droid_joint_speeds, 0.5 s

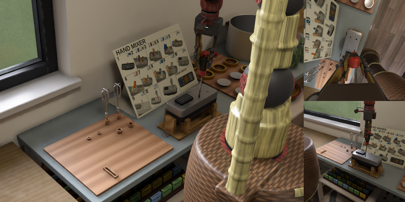R joints 39 7 38 95 0 40 33, 433 -330 294, 1 0 -100, -96 -29 -1, 30. Torso joints 377. Base. Camera -334 888 1038, 53 -64 -55, -75 -66 5

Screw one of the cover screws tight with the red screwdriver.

[-0.01, 0.01, -0.01, 0.00, -0.02, 0.00, 2.04, 0.99, 0.000, 0.000, 0.000, 0.000]
